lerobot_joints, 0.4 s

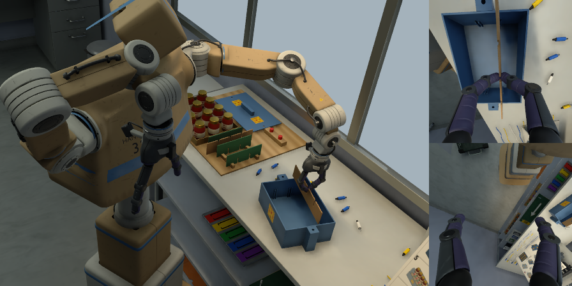R joints 153 31 -104 119 -83 56 84, 266 -222 510, 0 0 -100, 0 100 0, 126, tips 0 -74 146, 0 74 147. L joints 90 36 -116 66 -70 10 -12, 432 398 148, -7 5 -100, 68 73 -1, 0, tips 0 7 145, 0 -7 145. Torso joints 652. Base. Camera 741 -852 1222, -39 71 -59, 85 53 7
{"right_j1.pos": 152.8, "right_j2.pos": 31.4, "right_j3.pos": -103.9, "right_j4.pos": 118.6, "right_j5.pos": -83.3, "right_j6.pos": 55.9, "right_j7.pos": 84.0, "right_grip.pos": 100, "right_thumb_x.pos": 0.0, "right_thumb_y.pos": -74.4, "right_thumb_z.pos": 146.1, "right_index_x.pos": 0.0, "right_index_y.pos": 73.6, "right_index_z.pos": 146.7, "left_j1.pos": 89.6, "left_j2.pos": 36.4, "left_j3.pos": -116.2, "left_j4.pos": 66.3, "left_j5.pos": -70.3, "left_j6.pos": 9.6, "left_j7.pos": -11.5, "left_grip.pos": 0, "left_thumb_x.pos": 0.0, "left_thumb_y.pos": 6.8, "left_thumb_z.pos": 145.1, "left_index_x.pos": 0.0, "left_index_y.pos": -7.3, "left_index_z.pos": 145.5, "t1.pos": 651.6, "forward.pos": 0.0, "left.pos": 0.0, "turn_left.pos": 0.0}

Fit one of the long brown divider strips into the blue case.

{"right_j1.pos": 152.7, "right_j2.pos": 31.3, "right_j3.pos": -103.9, "right_j4.pos": 118.5, "right_j5.pos": -83.3, "right_j6.pos": 55.8, "right_j7.pos": 83.9, "right_grip.pos": 100, "right_thumb_x.pos": 0.0, "right_thumb_y.pos": -74.4, "right_thumb_z.pos": 146.1, "right_index_x.pos": 0.0, "right_index_y.pos": 73.6, "right_index_z.pos": 146.8, "left_j1.pos": 88.3, "left_j2.pos": 37.1, "left_j3.pos": -115.6, "left_j4.pos": 66.4, "left_j5.pos": -68.1, "left_j6.pos": 9.2, "left_j7.pos": -11.8, "left_grip.pos": 0, "left_thumb_x.pos": 0.0, "left_thumb_y.pos": -2.2, "left_thumb_z.pos": 140.8, "left_index_x.pos": 0.0, "left_index_y.pos": 6.4, "left_index_z.pos": 139.2, "t1.pos": 651.6, "forward.pos": 0.1, "left.pos": 0.0, "turn_left.pos": 0.0}
